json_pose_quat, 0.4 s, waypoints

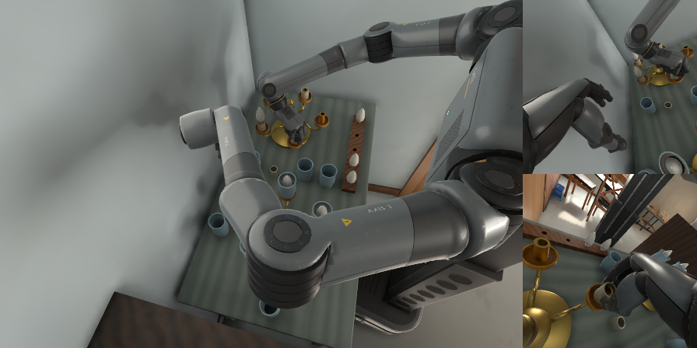R 524 -134 145, -1 0 -100, -94 34 1, 23, tips 17 26 123, 25 67 125, 6 64 124, -14 42 56. L 630 136 363, 0 0 -100, -62 78 0, 76, tips 16 0 124, 28 -93 125, 6 -93 125, -13 -40 67. Base. Camera 252 500 1018, 30 -42 -86, -89 -46 -8
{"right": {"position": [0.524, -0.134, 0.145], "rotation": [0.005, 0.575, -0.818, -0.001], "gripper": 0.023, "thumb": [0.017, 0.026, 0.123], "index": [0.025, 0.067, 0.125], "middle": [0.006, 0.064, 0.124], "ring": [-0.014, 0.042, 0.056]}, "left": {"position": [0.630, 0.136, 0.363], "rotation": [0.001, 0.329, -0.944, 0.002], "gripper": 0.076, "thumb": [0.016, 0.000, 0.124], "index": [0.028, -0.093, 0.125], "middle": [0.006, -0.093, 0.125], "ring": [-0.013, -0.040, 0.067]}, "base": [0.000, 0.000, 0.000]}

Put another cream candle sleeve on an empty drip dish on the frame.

{"right": {"position": [0.524, -0.134, 0.136], "rotation": [0.004, 0.575, -0.818, -0.001], "gripper": 0.008, "thumb": [0.018, 0.036, 0.120], "index": [0.025, 0.061, 0.124], "middle": [0.006, 0.060, 0.123], "ring": [-0.013, 0.042, 0.057]}, "left": {"position": [0.630, 0.137, 0.364], "index": [0.028, -0.092, 0.125], "ring": [-0.013, -0.040, 0.066]}}
